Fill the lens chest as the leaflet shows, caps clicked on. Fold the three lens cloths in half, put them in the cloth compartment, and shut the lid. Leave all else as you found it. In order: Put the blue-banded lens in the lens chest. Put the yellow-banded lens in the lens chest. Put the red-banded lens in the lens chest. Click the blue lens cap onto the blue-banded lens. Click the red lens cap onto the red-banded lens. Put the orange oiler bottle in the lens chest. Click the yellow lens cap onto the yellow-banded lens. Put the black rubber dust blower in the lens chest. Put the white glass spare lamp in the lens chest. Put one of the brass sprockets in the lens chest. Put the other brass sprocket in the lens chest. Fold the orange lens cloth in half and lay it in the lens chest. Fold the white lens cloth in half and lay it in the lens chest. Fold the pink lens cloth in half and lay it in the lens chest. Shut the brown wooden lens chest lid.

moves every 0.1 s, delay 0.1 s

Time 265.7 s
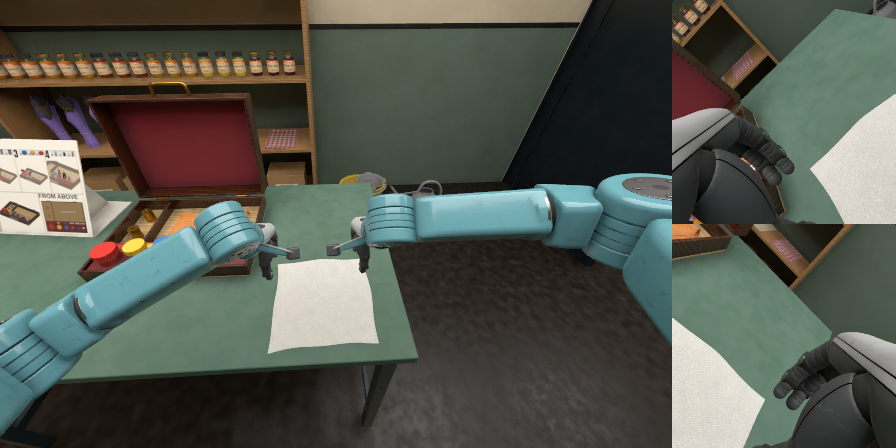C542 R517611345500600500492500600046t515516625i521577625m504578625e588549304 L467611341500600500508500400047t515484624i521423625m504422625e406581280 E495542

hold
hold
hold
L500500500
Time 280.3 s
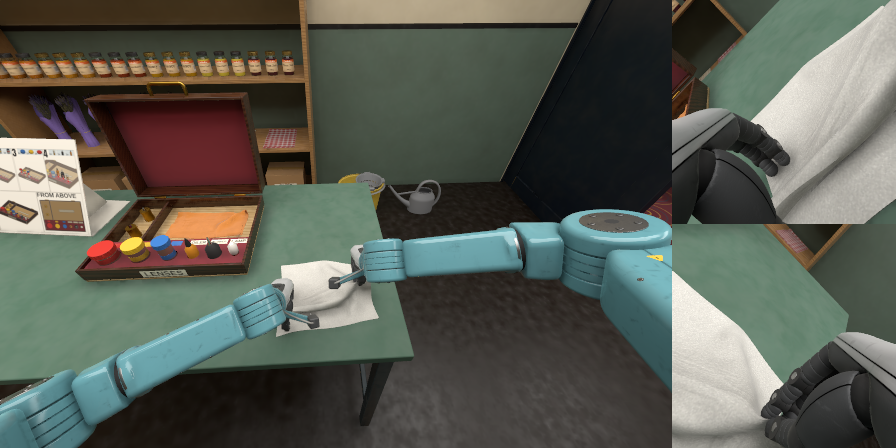C542 R517632345500600500492500600000t513541622i522550625m504551626e587561303 L473645331500600501508501400071t515495625i521409625m504410625e412596267 E495542

Lt501513498i500498500m501493500
L499504498t501515498i500493500m501488500
L499504498t500504500i500496500
Lt500500501i500493500m500485500
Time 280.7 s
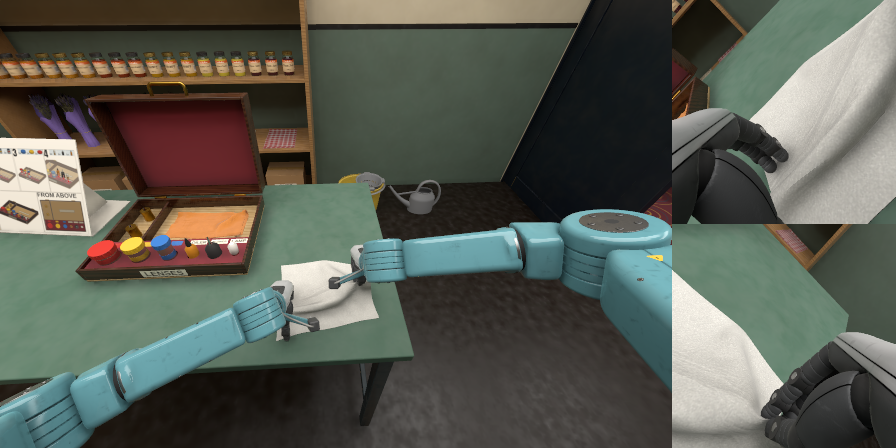C542 R517632345500600500492500600000t513541622i522550625m504551626e587561303 L473645330500600501508501400093t516512623i521403625m504405625e412597267 E495542

Lt499496501m500485499
L499503500t499499501i500495500m500483499
L499503499m500486499
hold
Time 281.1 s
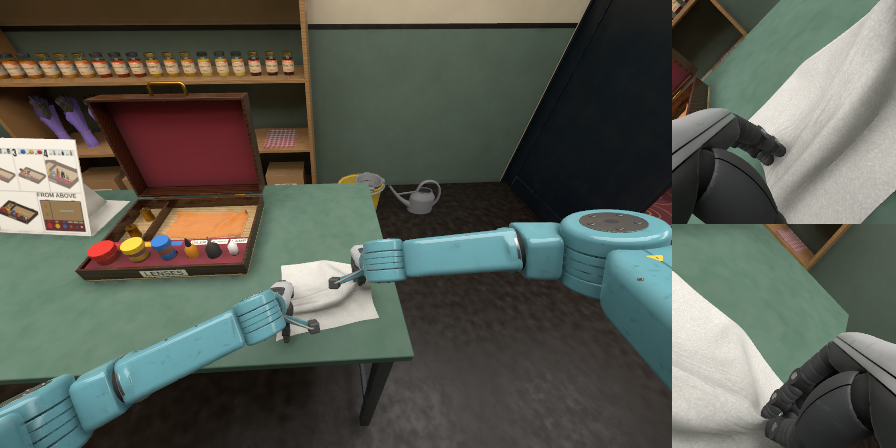C542 R517632345500600500492500600000t513541622i522550625m504551626e587561303 L473645329500600502508502400096t515509624i521397625m504393625e412597266 E495542

L499503500
Lm500497499
Lm500499500
Li500501500m500501500
L499502501t501500500m500502500
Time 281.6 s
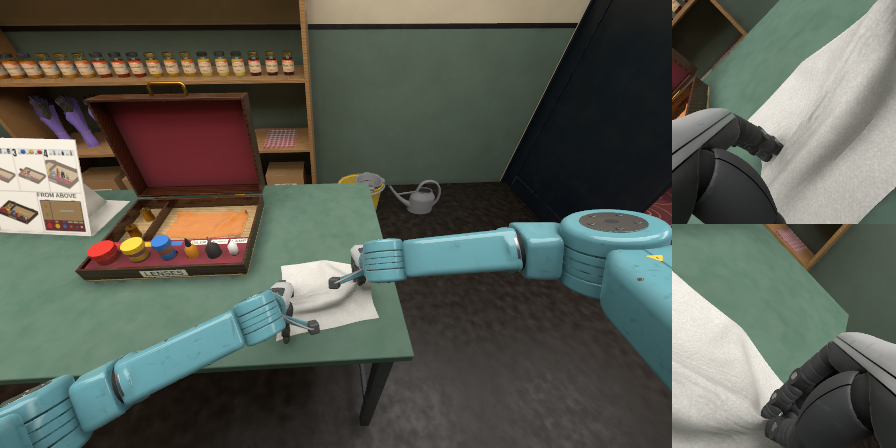C542 R517632345500600500492500600000t513541622i522550625m504551626e587561303 L473646329500600501508501400096t515509624i521396625m504390625e412597266 E495542

L499501501i500501500m500503500
L500499502498500500500m500504500
L500497504i500501501m500505501
L499497507m500505501
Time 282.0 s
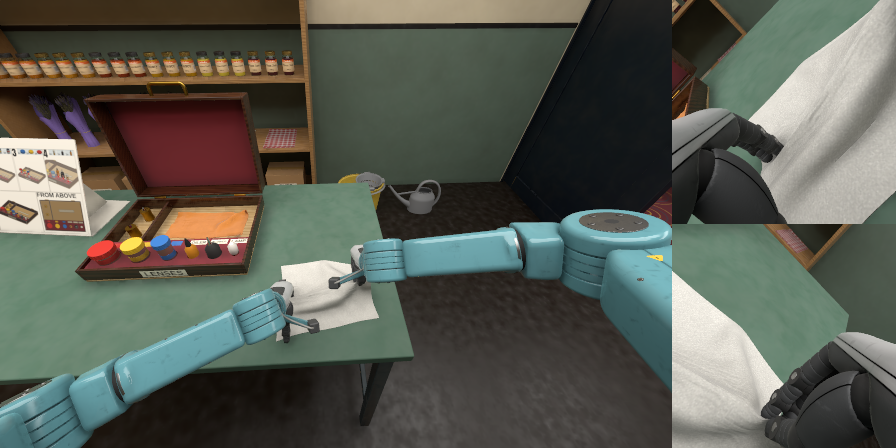C542 R517632345500600500492500600000t513541622i522550625m504551626e587561303 L473645329500600501508501400096t516510624i521397625m504392624e412597267 E495542

L499497510
L500498512t499500500i500499500
L500498513i500499500
L499499514
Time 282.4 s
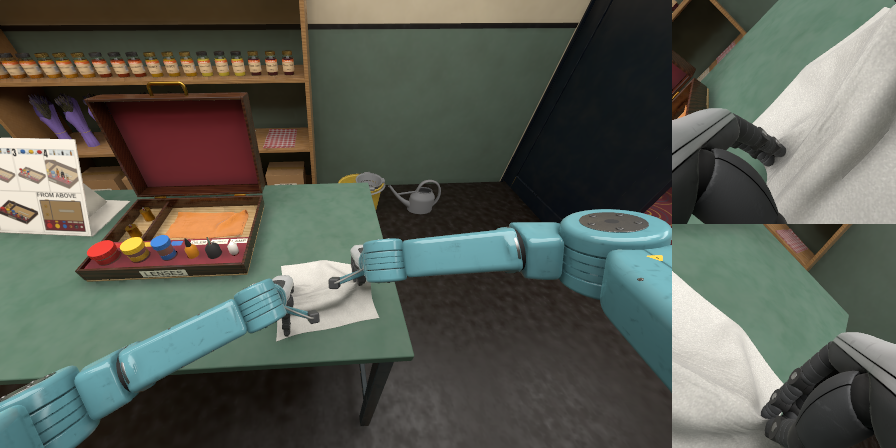C542 R517632345500600500492500600000t513541622i522550625m504551626e587561303 L473644334500600500508500400096t515509624i521397625m504397625e414596269 E495542

L499500514
L499501513
L499502512
L499502511
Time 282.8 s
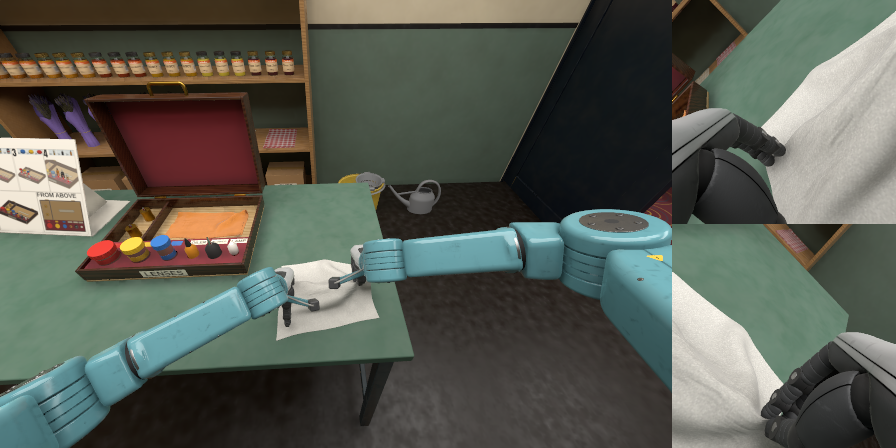C542 R517632345500600500492500600000t513541622i522550625m504551626e587561303 L473644339500600500508500400096t515509624i521397625m504397625e415595271 E495542

L500502508
L500502505
L500503502
hold
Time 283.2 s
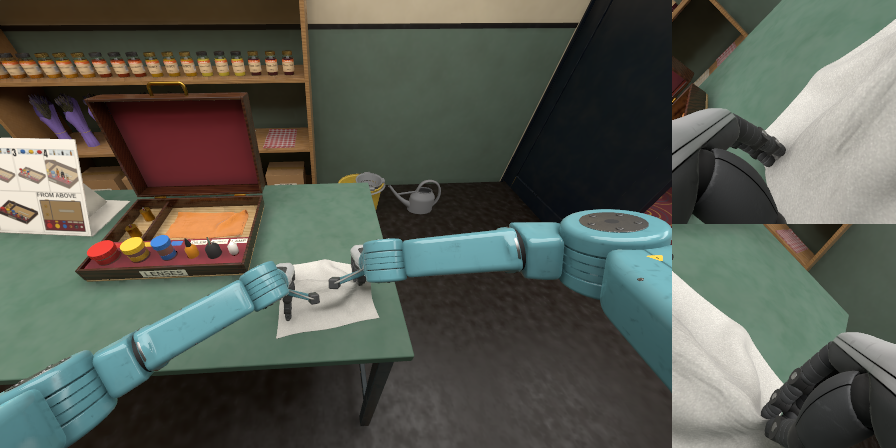C542 R517632345500600500492500600000t513541622i522550625m504551626e587561303 L473645342500600500508500400096t515509624i521397625m504397625e417594272 E495542

L500502500
Lm499499500
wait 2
Lt500494500i500504500m500504500
Lt500488500i500510500m500510500
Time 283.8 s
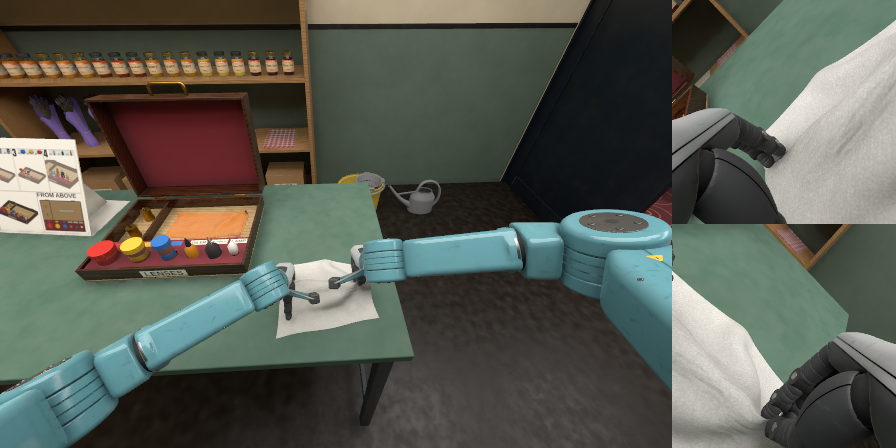C542 R517632345500600500492500600000t513541622i522550625m504551626e587561303 L473645343500600500508500400095t515508624i521398625m504398625e417594273 E495542

Lt500487500i500512500m500512500
Lt500487500i500511500m500513500
Lt500486500i500512500m500513500
Lt500487500i500512500m500512500
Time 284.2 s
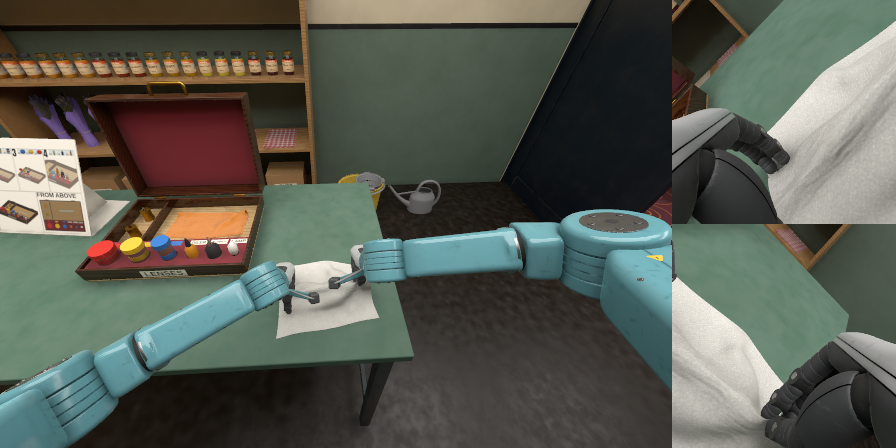C542 R517632345500600500492500600000t513541622i522550625m504551626e587561303 L473645343500600500508500400069t515494624i521411625m504409625e417594273 E495542

Lt500494500i500511500m500512500
Lt500496500i500505500m500506500
Lt500497500i500505500m500505500
Lm500505500
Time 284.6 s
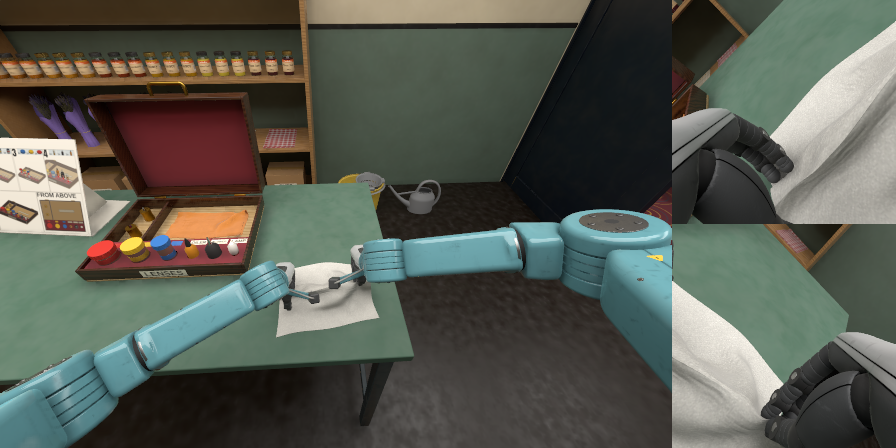C542 R517632345500600500492500600000t513541622i522550625m504551626e587561303 L473645343500600500508500400051t515486624i521420626m504419625e417594273 E495542

Lt501492499i500507499m500503499
Lt502481497i500514498m500507499
L500502499499500500500t502474494i499518496m500509498
Lt501482496i499514497m500508499
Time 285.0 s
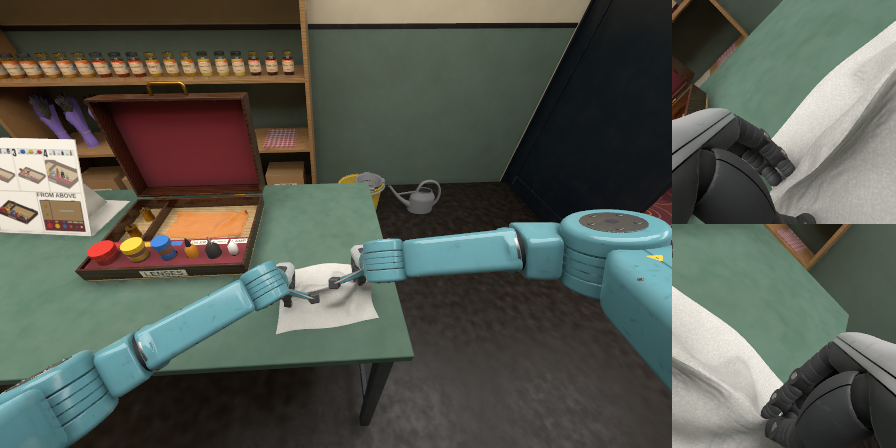C542 R517632345500600500492500600000t513541622i522550625m504551626e587561303 L473645343500600500508500400031t516473623i521429625m504425624e417594273 E495542

Lt500496499i500506499m500506500
Lt499505503i500500502
Lt499508503i500498502m500502501
Lt499514503i500491502m500498501
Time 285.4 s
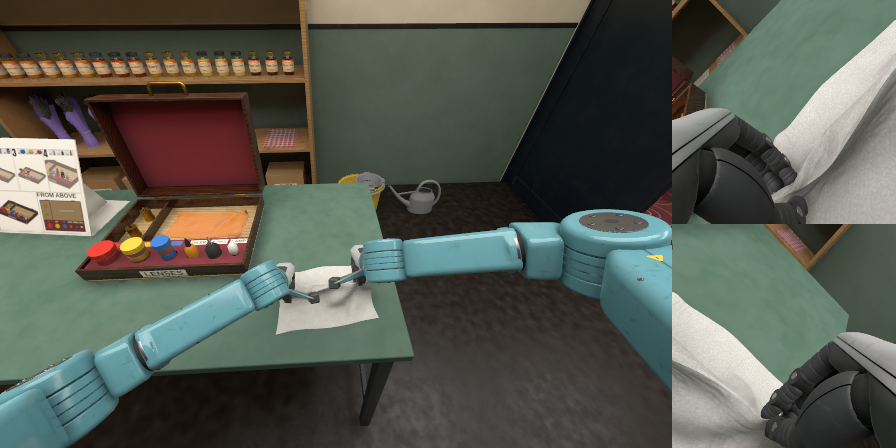C542 R517632345500600500492500600000t513541622i522550625m504551626e587561303 L473645343500600500508500400016t516465622i521437624m504431624e417594273 E495542

Lt499517502i501484501m500491501
Li501483501m501490501
Li501485501m501490501
Lt500505500i501490500
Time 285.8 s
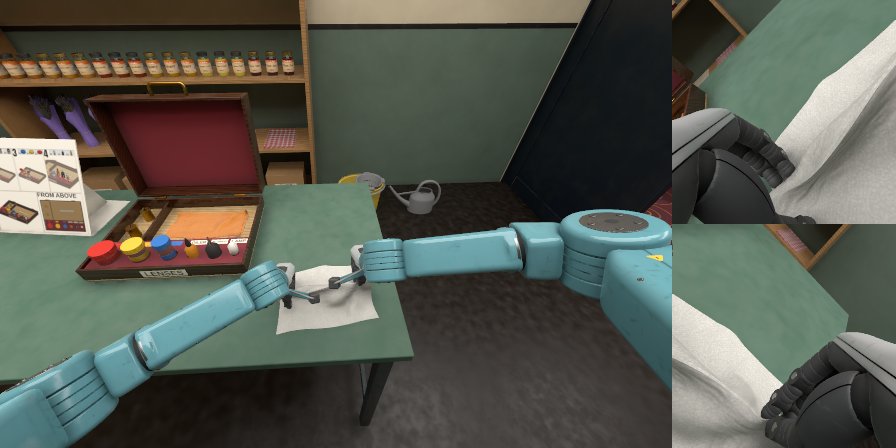C542 R517632345500600500492500600000t513541622i522550625m504551626e587561303 L473645343500600500508500400041t515481624i521425625m504425625e417594273 E495542

Li500493500m500495501
Lt500501500
Li500498500
Lt501502500i500497500m499494501
L499502502t501503501i500498501
L499502503t501506500i500497500m499491501
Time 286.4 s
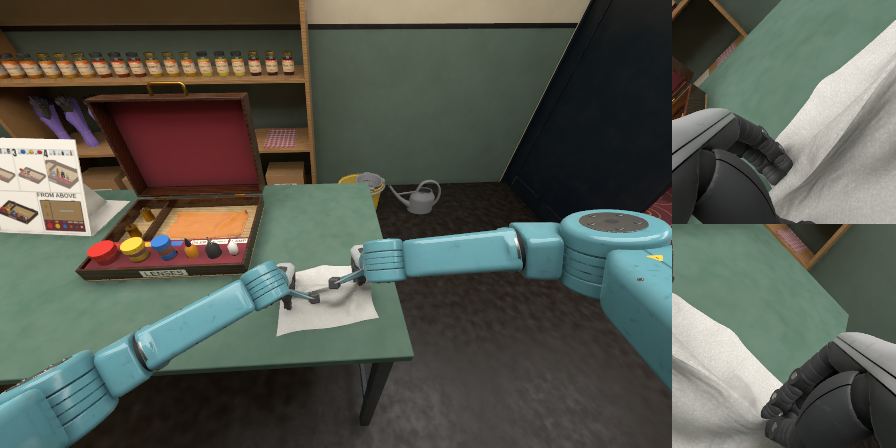C542 R517632345500600500492500600000t513541622i522550625m504551626e587561303 L473645343500600500508500400049t515483624i521417625m505422625e417594273 E495542

L499502504t500506500m500491501
L499502504t500507500i500495500m500490501
L499502504t500506500i500496500m500490501
L499502504t500507500i500496500m500488501
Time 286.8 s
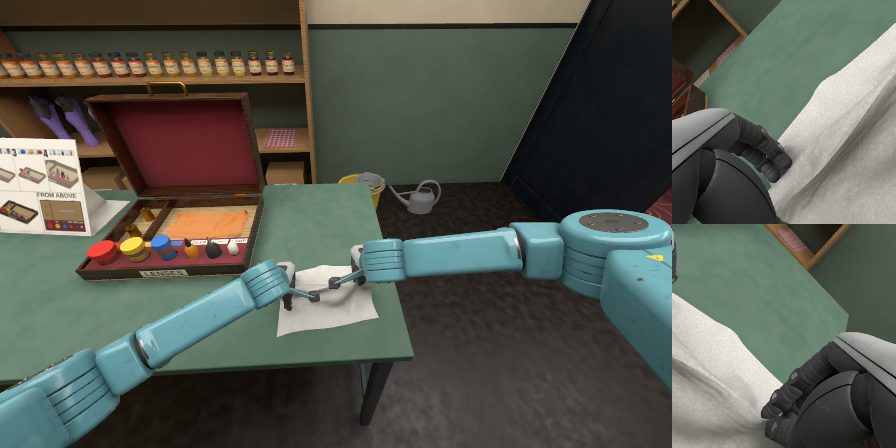C542 R517632345500600500492500600000t513541622i522550625m504551626e587561303 L473645344500600500508500400058t515489624i521415625m504418625e417594273 E495542

L499502504t500506500i499496500m500488501
L499502504t500503500i499495500m500487501
L499502504i500499500m500487500
L499502504t500502500i500499500m500486500
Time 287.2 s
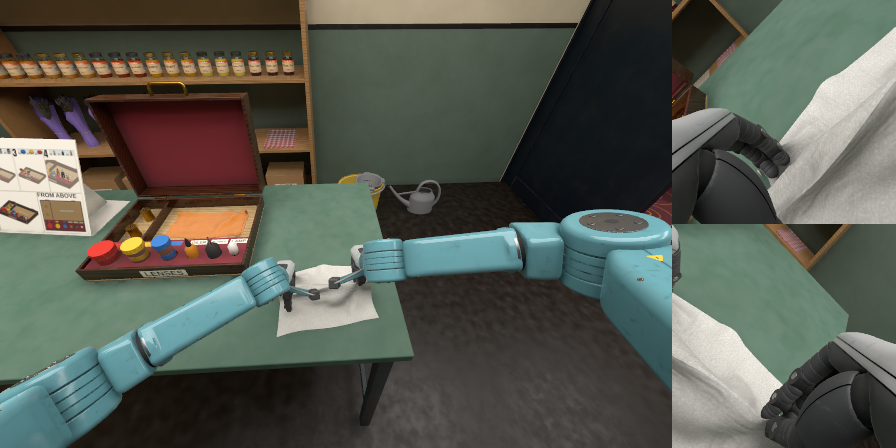C542 R517632345500600500492500600000t513541622i522550625m504551626e587561303 L473645345500600500508500400070t515496624i521410625m504412625e418594274 E495542

L499502504m500488500
L499502504t500503500i500497500m500488500
L499502505t500503500
L499502505t500504500i500496500m500490500
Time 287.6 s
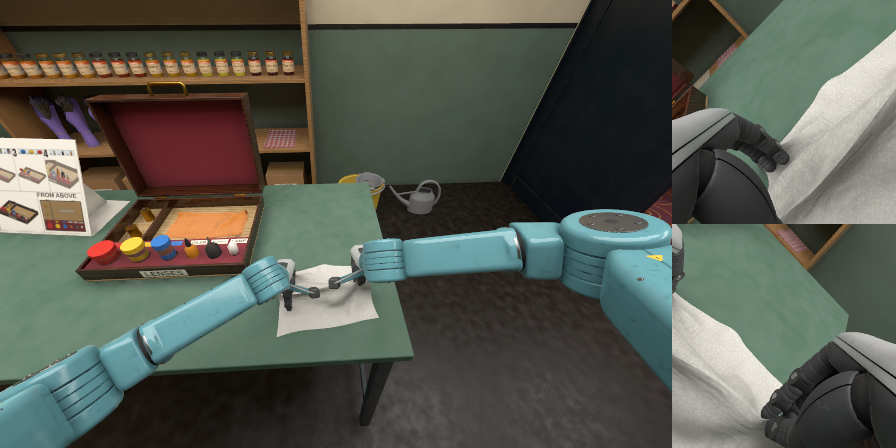C542 R517632345500600500492500600000t513541622i522550625m504551626e587561303 L473645346500600500508500400077t515498624i521409625m504404625e418594274 E495542

L499502504i500497500m500490499
L499502504t500504500i500496500
L499502504t500504500i500496500m500491499
L499501504t500504500i500496500m500493500
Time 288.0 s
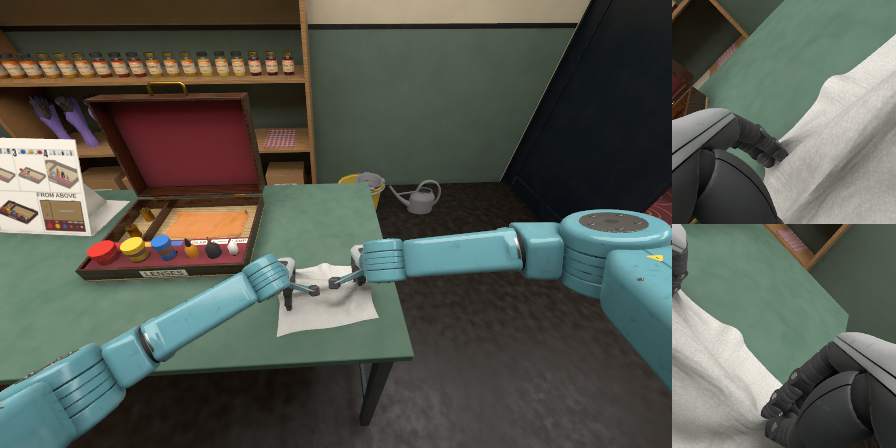C542 R517632345500600500492500600000t513541622i522550625m504551626e587561303 L473645347500600500508500400088t515503624i521404625m504397624e419593275 E495542

L499501504t500505500i500495500m500494500
L499501504t500506499i500493499m500496500e500496504
L499501504t500506498i500493498
L499501504t500502499i500494498m500499500
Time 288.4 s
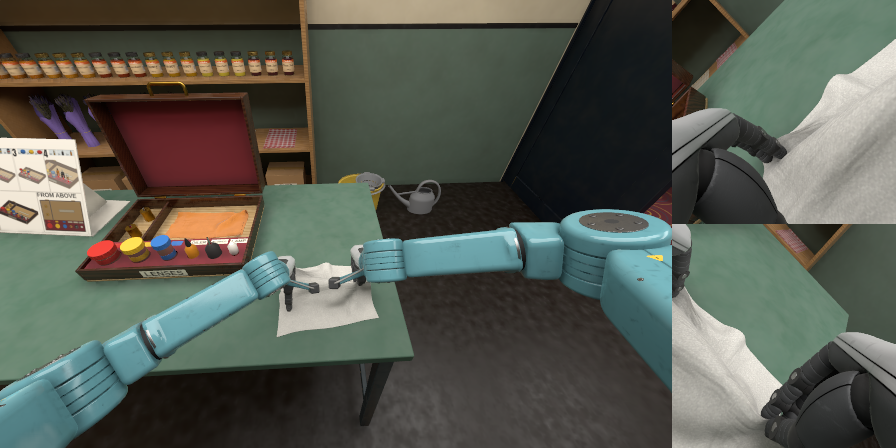C542 R517632345500600500492500600000t513541622i522550625m504551626e587561303 L473645348500600500508500400096t515508624i521399626m504391625e419593276 E495542

Lm500501500
Lt500499501i500499500m500501501
Li500502501m500502501
Li500503502m500502501
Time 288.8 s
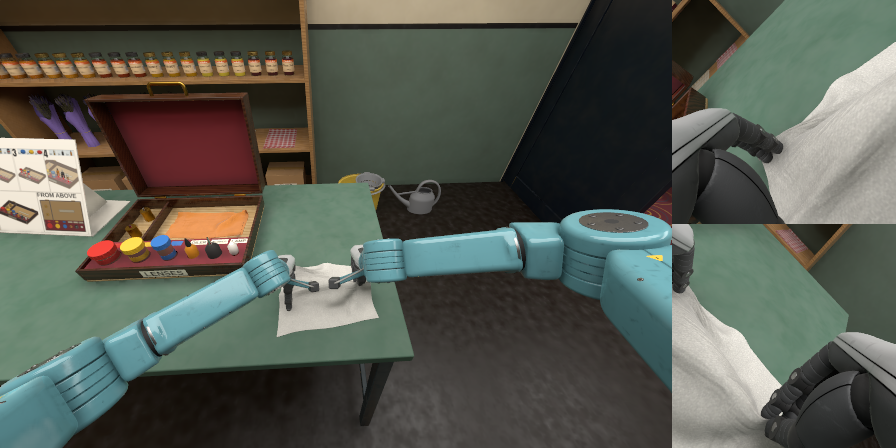C542 R517632345500600500492500600000t513541622i522550625m504551626e587561303 L472645349500600500508500400096t515511623i521393624m504392625e419592276 E495542

Li500503501m500503500
Lm500503500
Lm500504500
Lm500504501
Lm500505501
hold
Lm499506501
hold
Lm500506501
Lm500506501
hold
L500501499m500506501
L500500499
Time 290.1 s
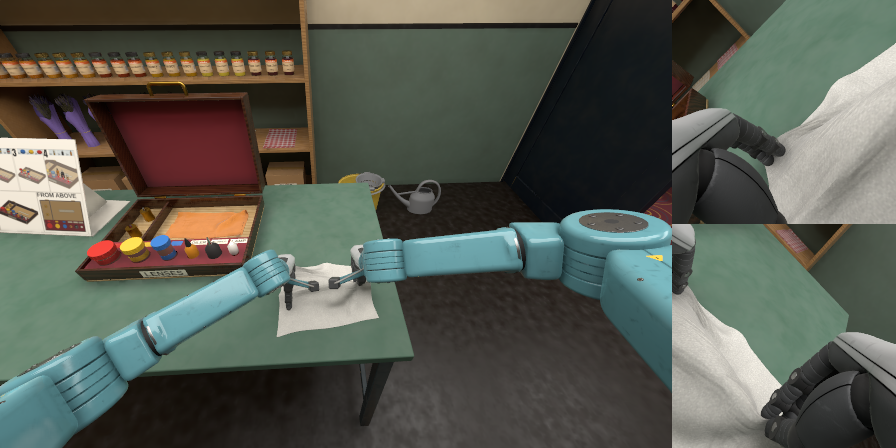C542 R517632345500600500492500600000t513541622i522550625m504551626e587561303 L472645349500600500508500400096t515510624i521397625m504396625e419592276 E495542

L500497499
L500494499m500505500
L500490500m500502500
L500486500m500497499
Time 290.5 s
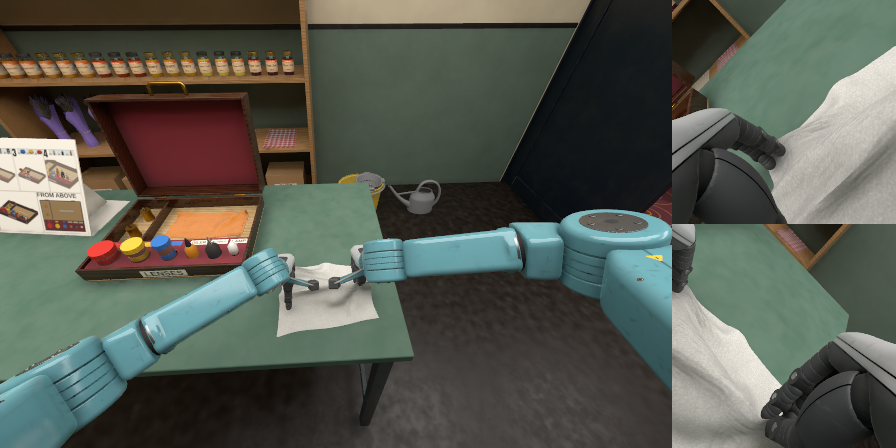C542 R517632345500600500492500600000t513541622i522550625m504551626e587561303 L472644349500600499508499400096t515510624i521397625m504401626e419592276 E495542

L500485499m500495499
L499486497
L499488496m500498500
L500491495
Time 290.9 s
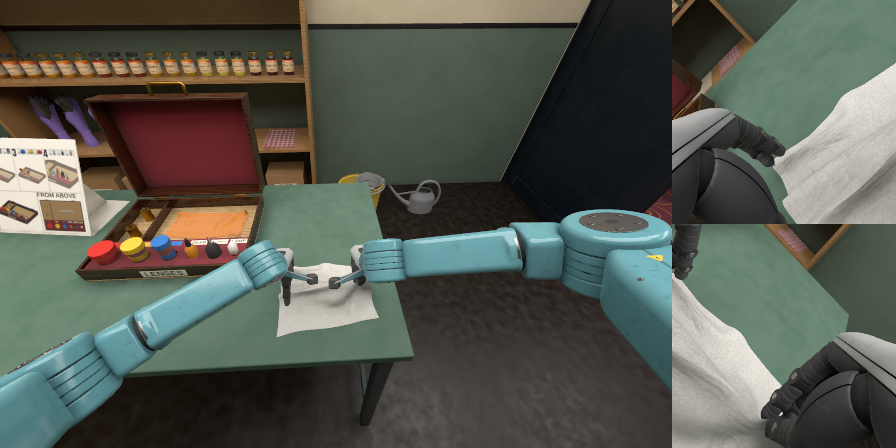C542 R517632345500600500492500600000t513541622i522550625m504551626e587561303 L472638348500600500508500400096t515510624i521397625m504397625e417590277 E495542

L500494495
L500497497
L500499498
Lt500498500i500501500m500501500
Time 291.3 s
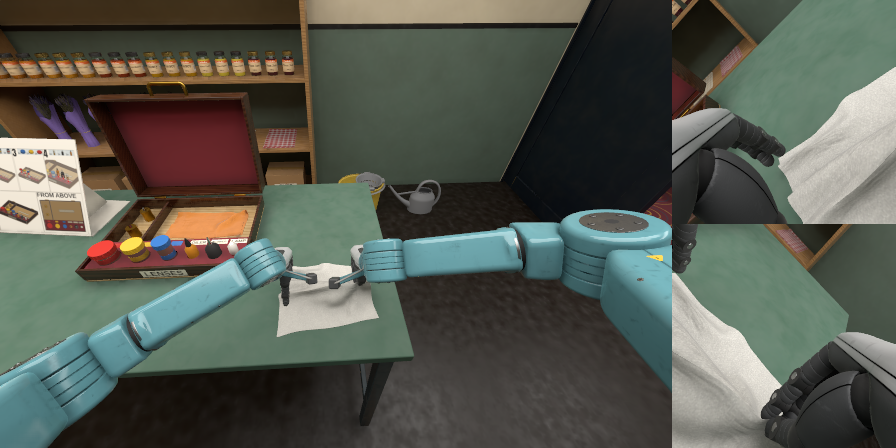C542 R517632345500600500492500600000t513541622i522550625m504551626e587561303 L472635347500600500508500400096t515510624i521397625m504397625e416590276 E495542

L500500500t500492501i500507500m500507500
Lt500487500i500512500m500512500
Lt500487500i500512500m500512500
Lt500489500i500511500m500512500
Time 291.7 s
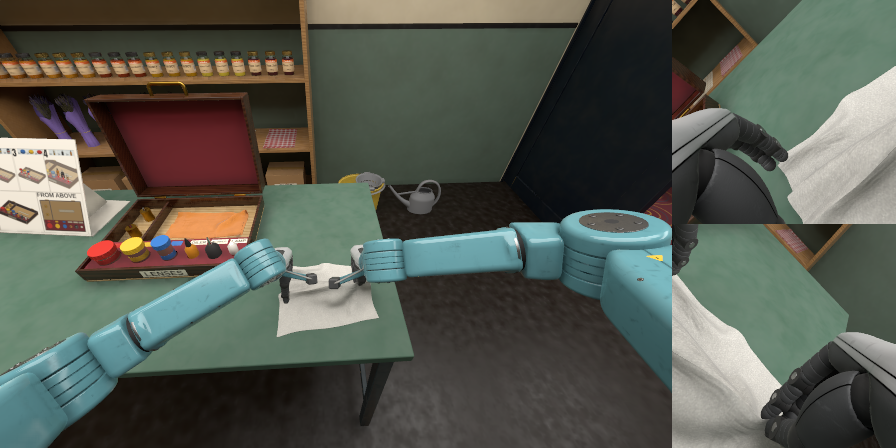C542 R517632345500600500492500600000t513541622i522550625m504551626e587561303 L472635346500600499508499400075t515497624i521409625m504407625e416590276 E495542

Lt500488500i500512500m500512500
Lt500494500i500511500m500512500
Lt500495500i500505500m500505500
Lt500497500i500503500m500504500
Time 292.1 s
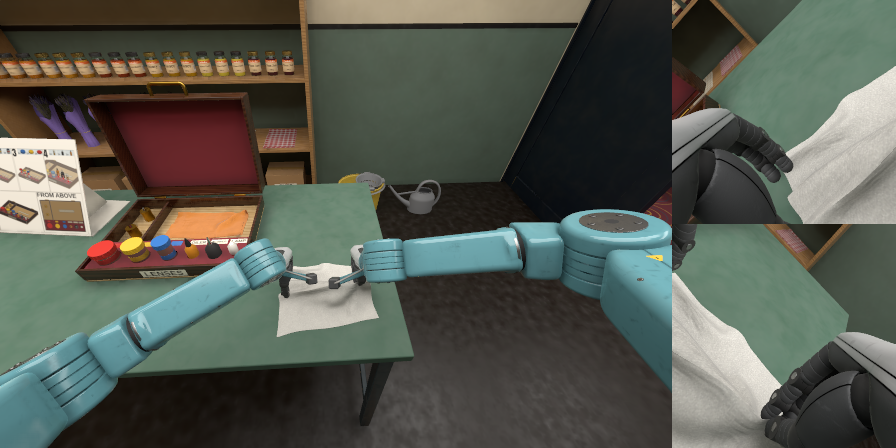C542 R517632345500600500492500600000t513541622i522550625m504551626e587561303 L472635346500600499508499400052t515488624i521421625m504421625e416590276 E495542

Lt500496500
Lt500501500m500501500
Lt500494499i500505499m500503499
Lt500498500i500501500m500501500
Lt500494500i500503500m500502500
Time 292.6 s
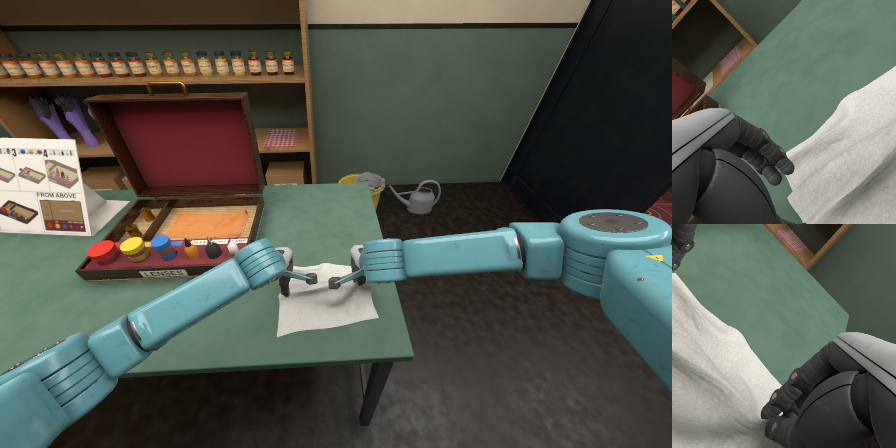C542 R517632345500600500492500600000t513541622i522550625m504551626e587561303 L472635346500600499508499400045t515484624i521425625m504423625e416590276 E495542

Lt500501500i500498500m500499500
Lm500499500
Lt500502500
hold
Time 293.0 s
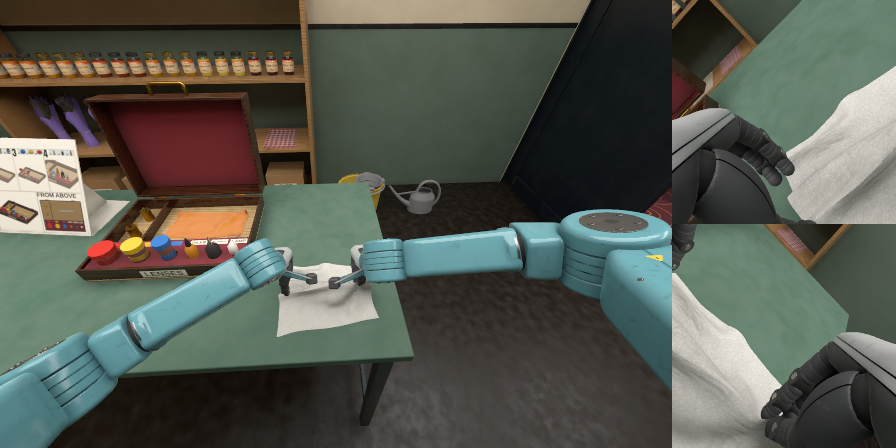C542 R517632345500600500492500600000t513541622i522550625m504551626e587561303 L472635346500600499508499400046t515483624i521423625m504423625e416590276 E495542

Lt500497500i500503500m500503500
L500500499t500496500i500502500m500501500
L500501499t501487498i500508499m500504499
L501503498t500499500i500499500m500500501
L501505497t500491499i500506500m500504500
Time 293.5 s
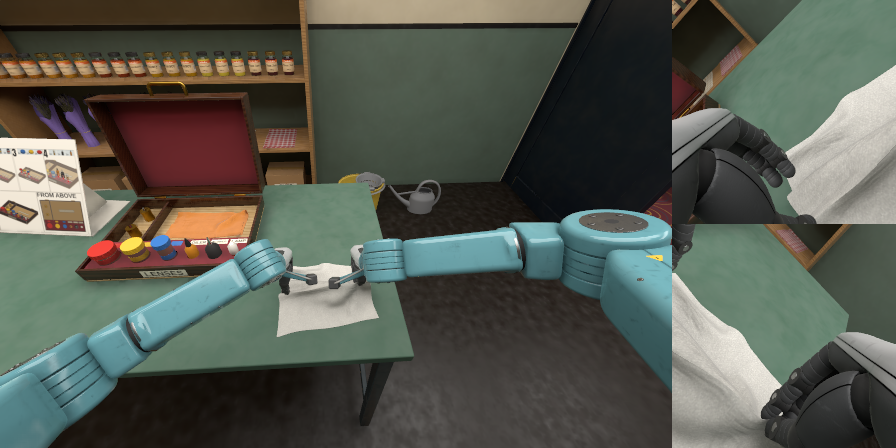C542 R517632345500600500492500600000t513541622i522550625m504551626e587561303 L472636346500600500508500400034t516475623i521428625m504426625e416590276 E495542

L502506495501500499500t499504501i500499501m500501501
L502508494t500495500i500504500m500502500
L502510496501500500500t500505501i500498500
L501510498
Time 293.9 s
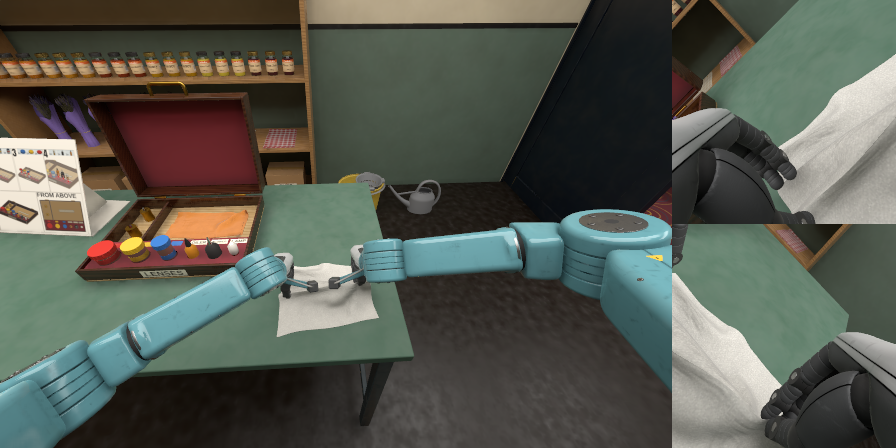C542 R517632345500600500492500600000t513541622i522550625m504551626e587561303 L473638344501600501508500400031t515474624i521430625m504427625e416592275 E495542

L501510498
L500510499
L500508500
L500506500
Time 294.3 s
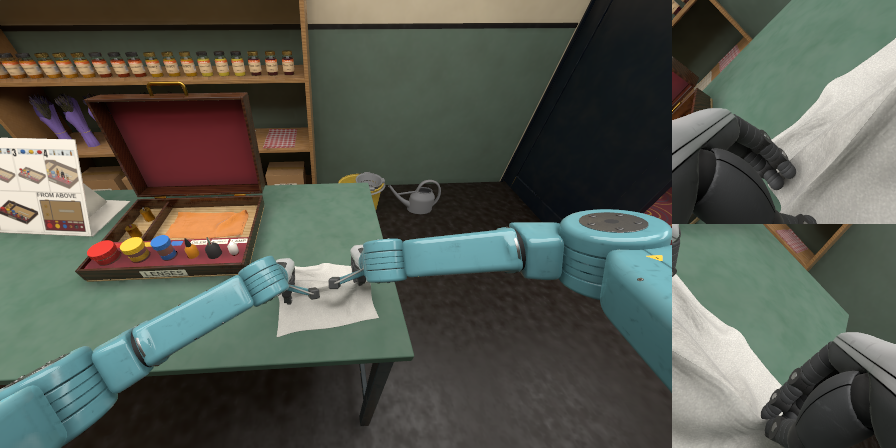C542 R517632345500600500492500600000t513541622i522550625m504551626e587561303 L473643344500600501508501400037t515479625i521428625m504428625e417594273 E495542

L500504500
hold
L500501500
hold
hold
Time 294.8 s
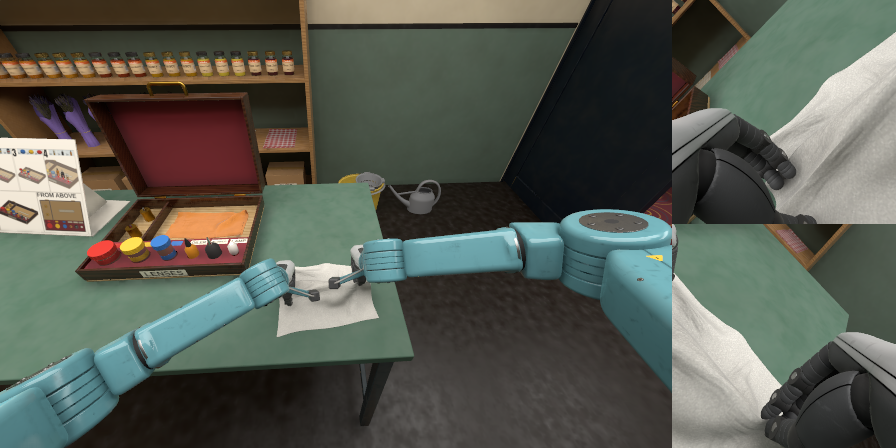C542 R517632345500600500492500600000t513541622i522550625m504551626e587561303 L473644344500600501508501400037t515479625i521428625m504428625e417594273 E495542

Lm500499500
L500501500
L500502500
L500503500
L500503500
L500503500
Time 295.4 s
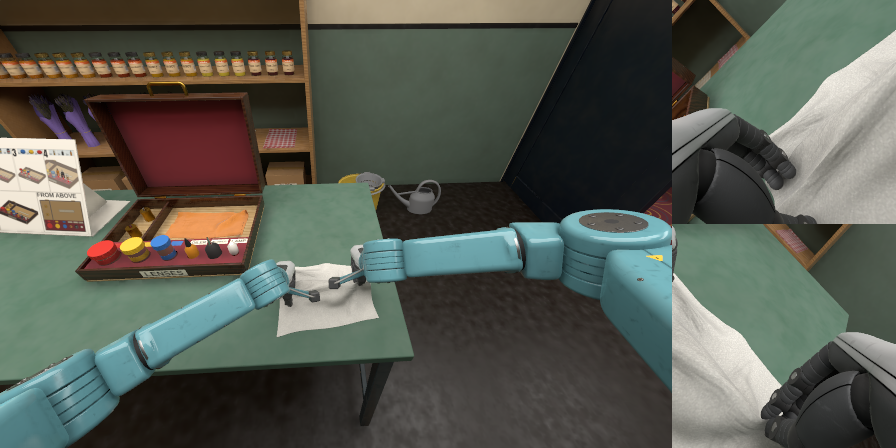C542 R517632345500600500492500600000t513541622i522550625m504551626e587561303 L473645344500600501508501400037t515479625i521428625m504427625e417594273 E495542

L500503500
hold
hold
Li501499501
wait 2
Li500498500
hold
Li500497500
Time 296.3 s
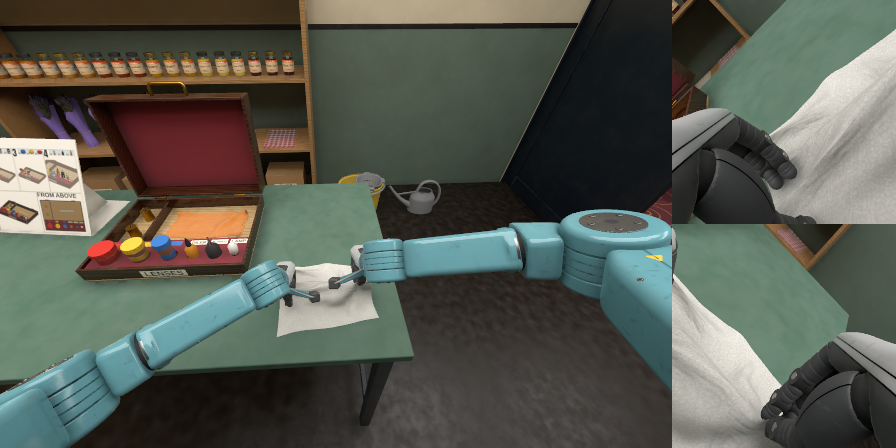C542 R517632345500600500492500600000t513541622i522550625m504551626e587561303 L473645344500600501508501400037t515479625i521428625m504427625e417594273 E495542

L500504500499500500500
L500503500498500500500t500496500i500502500m500503500
Lt500495500i500504500m500505500
Lt500494500i500504500
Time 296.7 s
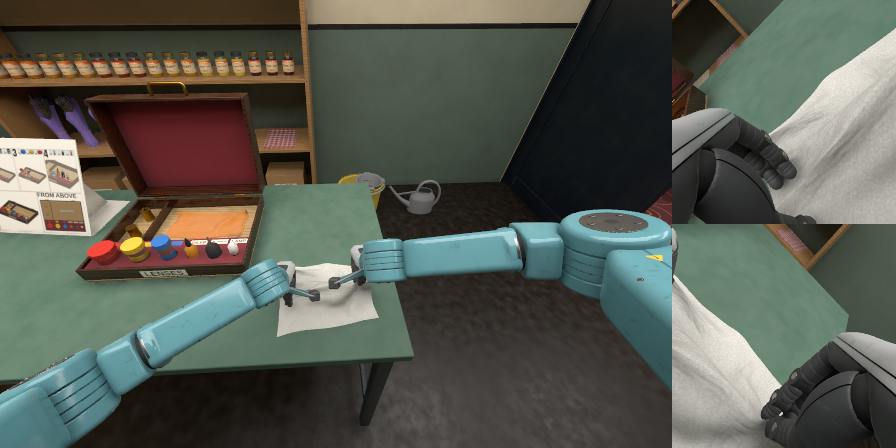C542 R517632345500600500492500600000t513541622i522550625m504551626e587561303 L473645344500600500508500400034t515477625i521430625m504428625e418594273 E495542

Lt500495500i500505500m500505500
Lt500494500i500505500m500499500
Lt500494500i500505500m500499500
Lt500493499i500505500
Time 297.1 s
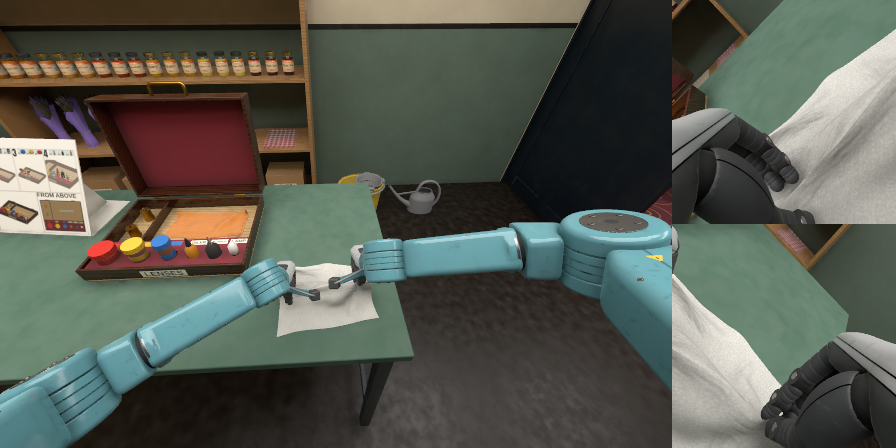C542 R517632345500600500492500600000t513541622i522550625m504551626e587561303 L473645344500600500508500400028t515474625i521435625m504429625e418594273 E495542

L499504499t501493499i500505500
Lt501498499i500505500
Li500505500
Li500506500
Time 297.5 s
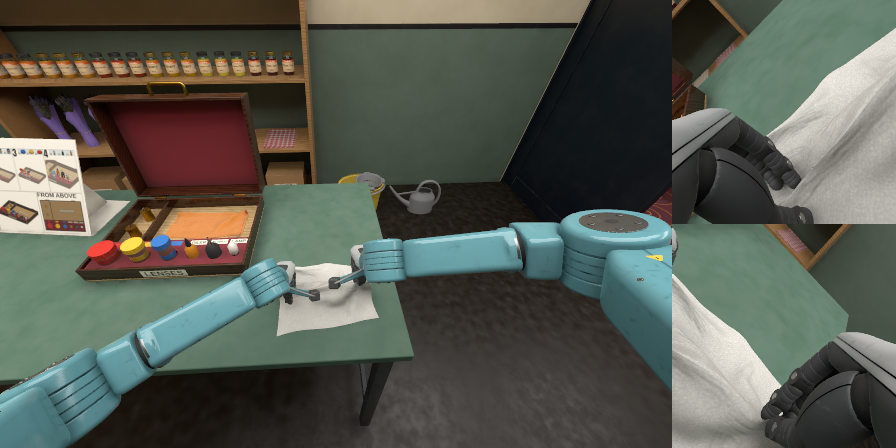C542 R517632345500600500492500600000t513541622i522550625m504551626e587561303 L473645344501600500508500400023t515471625i521440626m504428625e417594273 E495542

Li500506500
Li500502499
L500504498t501488497i499509496m500505499
Lt502478493i499516493m500508498
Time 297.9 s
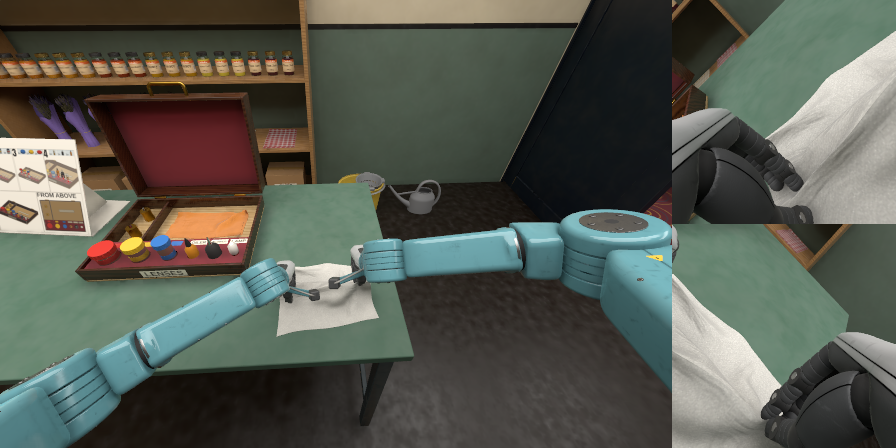C542 R517632345500600500492500600000t513541622i522550625m504551626e587561303 L473645344501600500508500400017t516469624i521444625m504429625e417594273 E495542

Lt499498501i500500501m500502500
Lt499506502i500497501
Lt500494498i499505498m500502500
Lt502480492i499513494m500507498
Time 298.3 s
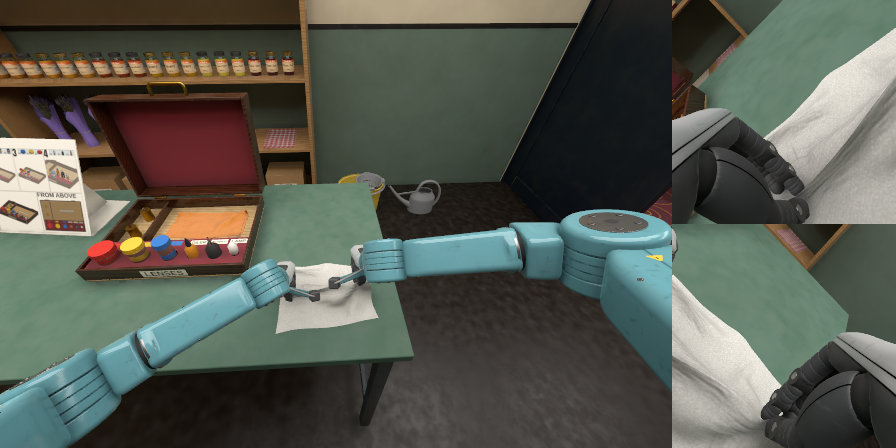C542 R517632345500600500492500600000t513541622i522550625m504551626e587561303 L473645344500600500508500400009t515464623i521448624m504433624e418594273 E495542

Lt503475489i499517492m500510497
hold
Lt503477489
Li500518492
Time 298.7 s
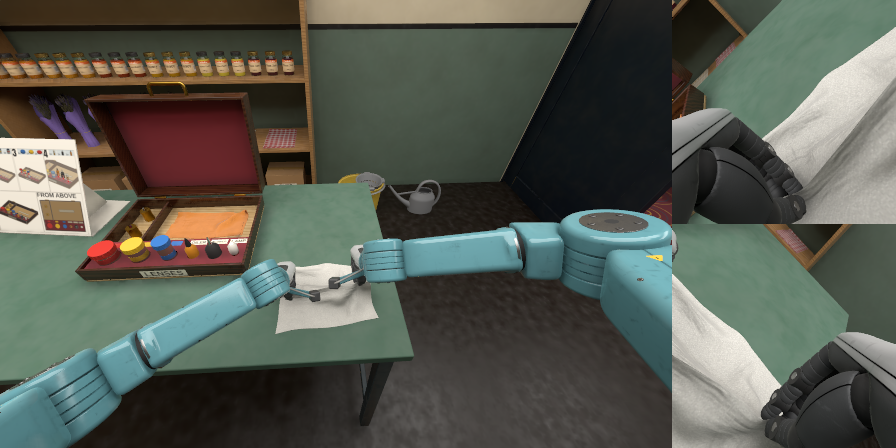C542 R517632345500600500492500600000t513541622i522550625m504551626e587561303 L473645344501600500508500400001t515461622i519448624m504442622e418594273 E495542

Lt504476489m500501500
Li500519492m500501500
Lm500502500
Lt503475489i498519491
Li498520491m500502500
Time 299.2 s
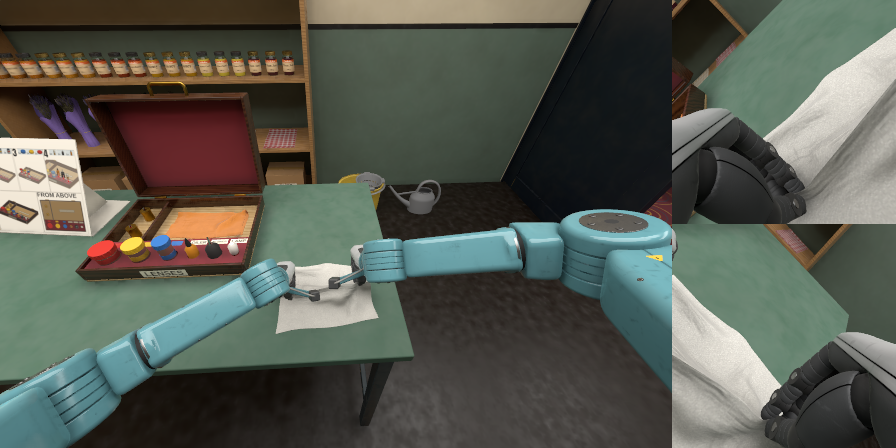C542 R517632345500600500492500600000t513541622i522550625m504551626e587561303 L473645344501600500508500400000t515461623i521449625m504444622e417594273 E495542

hold
Lt504475489i497520491m500502500
Lt504475488i497520490
Rm501488494 Li497521490m501503499
